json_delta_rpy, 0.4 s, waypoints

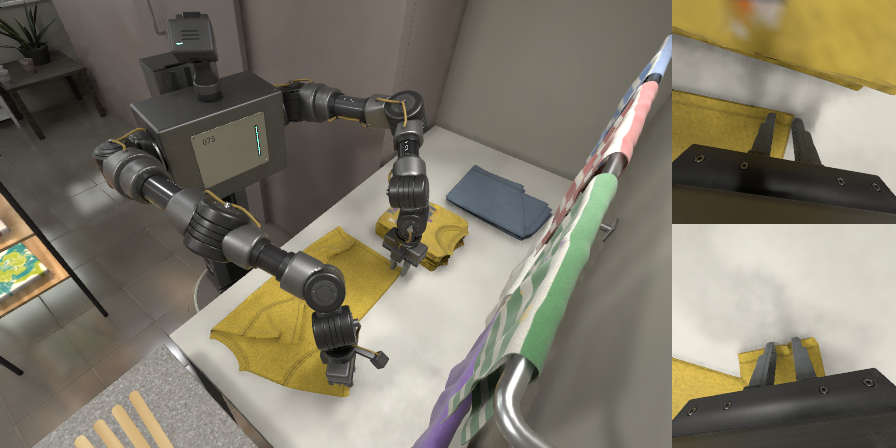R 735 -103 836, 16 13 -98, 62 -79 0, 23. L 607 211 834, 0 0 -100, 99 14 0, 25. Base. Camera 929 -361 1649, -50 48 -72, 66 75 4

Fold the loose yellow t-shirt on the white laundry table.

{"right": {"position": {"x": 0.9, "y": -0.5, "z": -4.2}, "rotation": {"roll": 0.1, "pitch": -0.4, "yaw": 0.0}, "grip": 0.15}, "left": {"position": {"x": -2.5, "y": 0.1, "z": -4.1}, "rotation": {"roll": 0.0, "pitch": -0.1, "yaw": 0.0}, "grip": 0.15}}
